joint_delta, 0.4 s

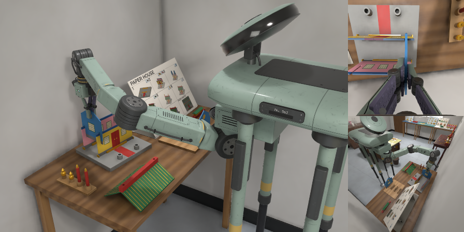R joints -48 111 82 68 73 105 -19, 805 116 205, -1 0 -100, 9 100 0, 3. Torso joints 578. Base. Camera -272 1043 893, 51 -73 -45, -82 -57 -1

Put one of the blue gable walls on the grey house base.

R495493503513503491495497 B500500500
